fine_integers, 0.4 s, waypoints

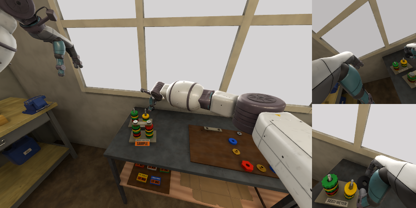R 909 126 175, 3 28 -96, 99 -11 0, 30, tips 24 23 136, 24 92 136, 9 56 79. L 669 463 530, 0 0 -100, -99 -17 0, 119, tips 22 14 152, 30 -130 154, 6 -130 154. Base. Camera 172 11 661, 85 9 -52, 10 -99 0
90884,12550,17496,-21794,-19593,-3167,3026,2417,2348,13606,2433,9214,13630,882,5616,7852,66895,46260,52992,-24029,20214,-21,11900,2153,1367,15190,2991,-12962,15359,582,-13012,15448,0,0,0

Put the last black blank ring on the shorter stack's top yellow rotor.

91301,16973,16930,-21817,-19386,-2939,1484,2409,3441,13228,2533,8313,13430,885,5618,7842,66875,46102,53018,-24026,20216,-23,11900,2153,1367,15190,2992,-12962,15359,582,-13011,15448,-14,-1,1
